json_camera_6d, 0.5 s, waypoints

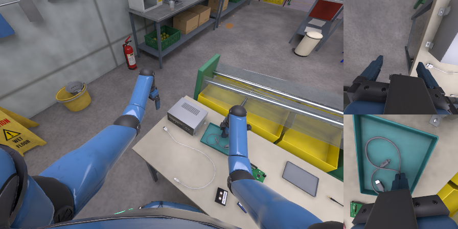R 315 124 884, 0 59 80, 11 -80 59, 3. L -126 -70 926, 0 60 80, 78 50 -37, 94. Base. Camera 1606, 0 -60 -80
{"right": {"position": [0.315, 0.124, 0.884], "rotation": [-0.994, -0.089, 0.069, 0.113, -0.800, 0.590], "gripper": 0.003}, "left": {"position": [-0.126, -0.070, 0.926], "rotation": [0.627, -0.625, 0.465, 0.779, 0.503, -0.374], "gripper": 0.094}, "base": [0.000, 0.000, 0.000]}

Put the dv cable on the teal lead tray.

{"right": {"position": [0.306, 0.121, 0.889], "rotation": [-0.994, -0.090, 0.069, 0.113, -0.799, 0.590], "gripper": 0.000}, "left": {"position": [-0.126, -0.070, 0.926], "rotation": [0.627, -0.625, 0.465, 0.779, 0.503, -0.374], "gripper": 0.094}, "base": [0.000, 0.000, 0.000]}
